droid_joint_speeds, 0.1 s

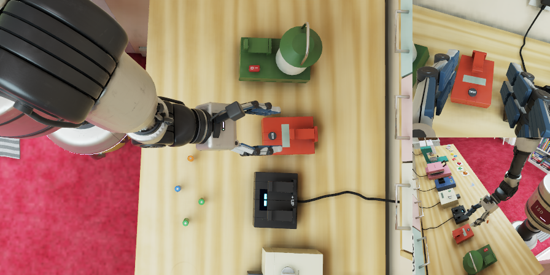R joints 26 55 124 150 56 1, 564 -140 169, 83 6 -55, 6 -100 -1, 65. Torso joints 160. Camera 446 -234 968, -1 9 -100, 100 4 0

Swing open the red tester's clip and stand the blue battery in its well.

[-0.07, 0.27, -0.34, 0.05, -0.06, 0.04, 0.46, 0.000]
